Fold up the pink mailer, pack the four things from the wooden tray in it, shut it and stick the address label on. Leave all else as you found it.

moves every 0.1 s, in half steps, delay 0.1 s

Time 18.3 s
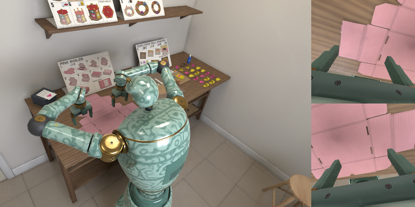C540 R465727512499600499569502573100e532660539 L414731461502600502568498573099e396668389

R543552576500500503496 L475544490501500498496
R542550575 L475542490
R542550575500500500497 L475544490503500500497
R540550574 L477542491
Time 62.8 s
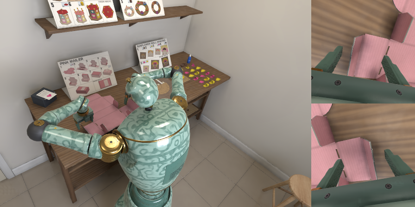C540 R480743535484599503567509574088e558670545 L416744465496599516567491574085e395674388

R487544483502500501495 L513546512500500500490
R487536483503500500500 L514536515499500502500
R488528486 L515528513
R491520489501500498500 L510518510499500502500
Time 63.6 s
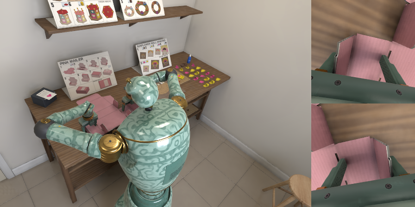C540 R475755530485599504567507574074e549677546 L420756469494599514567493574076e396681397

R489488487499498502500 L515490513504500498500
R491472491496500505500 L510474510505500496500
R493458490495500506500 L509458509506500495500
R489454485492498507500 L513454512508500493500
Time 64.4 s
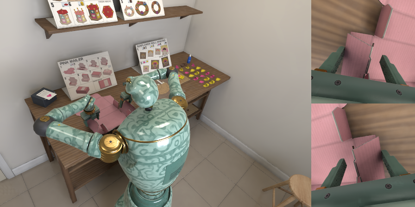C540 R471743525480598499567514573076e549673545 L424743474499598520566486573076e396676397

R507504508500498500503 L495504494500500500500
R519504521505498496500 L481504479496500502500
R526486526508500493500 L476486472494500505505
R522448521506500495500 L480446476492500507500
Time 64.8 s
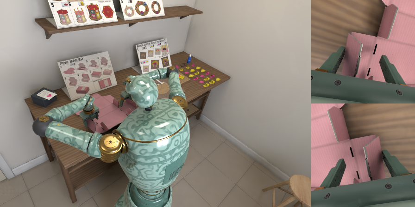C540 R473742528482598501567512574079e550672545 L422743472498598518567488574077e396676396

R513418509505500496500 L488416486494500505500
R502424487501500498500 L489422502493500502500
R491448461497500500481 L488446516491500499495
R478478439494500505500e476486495 L488472531486500495500
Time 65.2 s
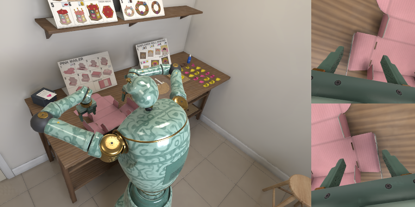C540 R475728527484599503567509574076e553665544 L419728470495599513567493574080e397667394

R469498423492500507463 L488490541482500494488
R469518420491500509500 L486500547483502493500
R469534428491500509470 L483506550484502491492
R466560441490500507500 L477516552485500489500
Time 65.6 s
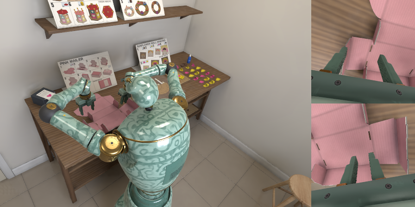C540 R468729512479598498566516573010e546664543 L416726479501600501567499574058e401663406

R467580454490500507500 L473522554485500487496
R469586465491500509500 L472522552488500486500
R474576471493500510500 L475520544491500489500
R486544482 L487512525495500494500
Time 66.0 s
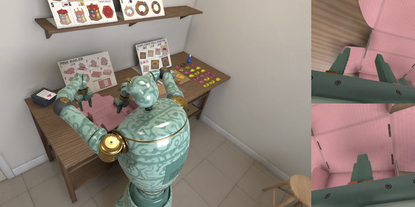C540 R461745503474596492565524572000e536674543 L410731491512599490567500574054e408667422

R496514492 L496504509
hold
L500500497500500503496
hold
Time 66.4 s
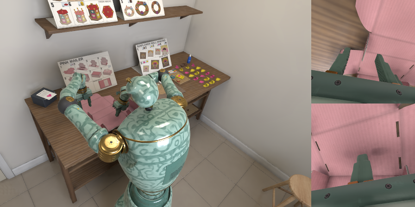C540 R460749501472596491565526572000e534678543 L409732493514598488567499574054e412670428

R502500501
hold
hold
hold
R500506500 L504514498
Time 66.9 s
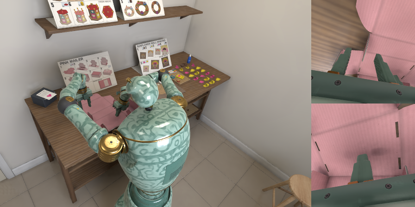C540 R460749501472596491565526572000e535678543 L409732493513598488567500574050e411670428

R500512500 L508530499500500500495
R500514500 L508538499
R500514500 L508536499500500500495
R500514500 L510536497
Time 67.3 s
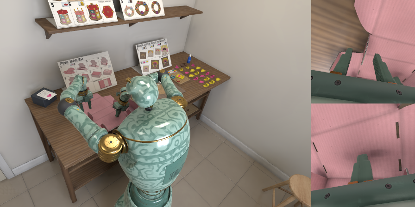C540 R460751501472596491565526572000e534680543 L410737493513598488567500574045e411672428

R500514500 L510532497500498500495
R500514500 L507520500
R500514500 L505506504500500500483
R501514498 L506498505
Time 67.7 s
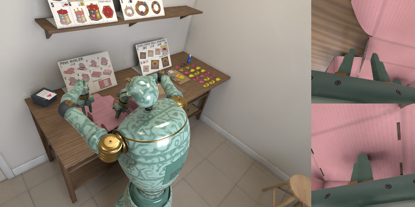C540 R460755501472596491565526572000e534682543 L412744493513598488567500575035e411676428

R501514498 L506498505500500500482
R503516500
R503514500 L498500499502500501500
L502496494509500509500
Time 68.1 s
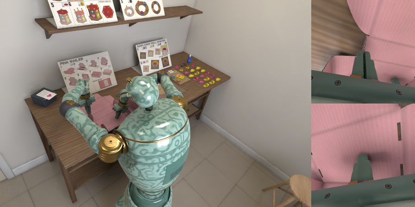C540 R460755501472596491565526572000e533682543 L413744494513598488567500574002e411676429

L507490490514500518500
L515486483521500525500
L521484478525500530500
L526484474528500533500e473480446
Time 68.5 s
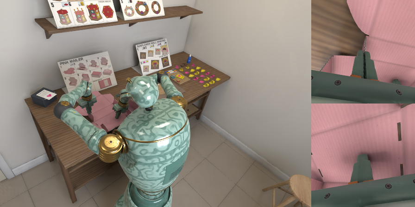C540 R460756501473596490565526572000e533682543 L415742492501600499567500574002e407673422

R502514501 L530486472529500531500
L533490472529502531500
L536496472529502531500
L536502472528504530500
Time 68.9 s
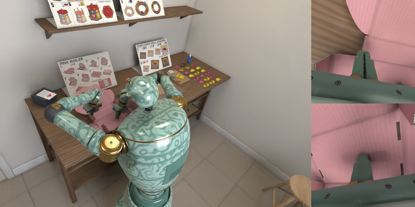C540 R460756501473596490564526572000e533682543 L419740487474594522566500575002e402669412

R499512504 L534508473526504529500
R499502504 L533514475521502525500
R501484506 L530516480517502520500
R506450512502500501500 L519516487509504511500
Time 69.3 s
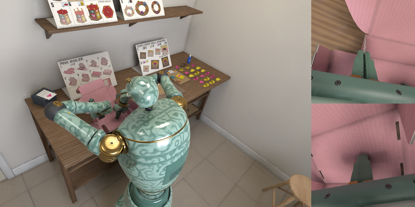C540 R460755501473596490565526572000e534682543 L425739482452577542566500575002e404666414

R514416518504500498500
R522402524505500496500
R526406529504506495500
R527432527501528491500 L505512496
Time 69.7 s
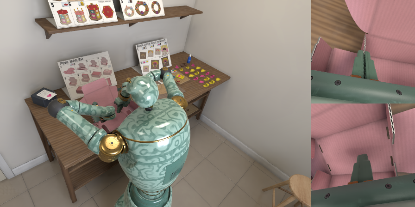C540 R463740505474596493565523572000e539673544 L427740481447571547567500574002e406665417

R527458524500550490518
R525478520498562489500
R521488518495570489532
R521494515495572489500
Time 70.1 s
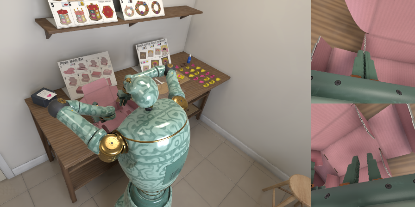C540 R469730510479598500586519548018e544666543 L427740481447571547567500574002e406665417

R521494515497570490521e500488497
R522496511496570492500e500490497
R519500504495570494517
R518506496494570495500
